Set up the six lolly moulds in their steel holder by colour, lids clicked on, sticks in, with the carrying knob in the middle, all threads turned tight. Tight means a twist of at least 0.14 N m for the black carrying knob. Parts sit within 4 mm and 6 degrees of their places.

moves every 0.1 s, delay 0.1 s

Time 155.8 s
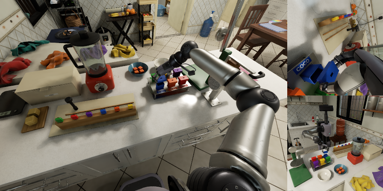C551 R525607367497595532405507471047t513508604i520568605m505568605r492537547e584570298 E484550

R500522498500498501500
R501523499
R501515500
R501506501
R501502501
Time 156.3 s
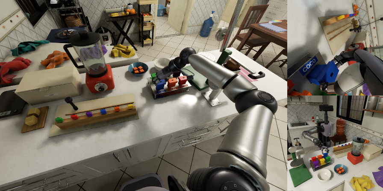C551 R526614367495595532405506469047t513508604i520568605m505568605r492537547e584572298 E484550

R500500502496500500500
R500500502492500501500
R499501502489500501500
R499501501490500501500
R499501500493500501500
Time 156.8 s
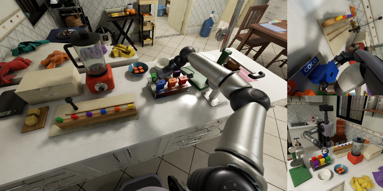C551 R526615368494597523405502469047t513508604i520568605m505568605r492537547e581572300 E484550

R499500499
hold
Rt501530494i499485498
hold
hold
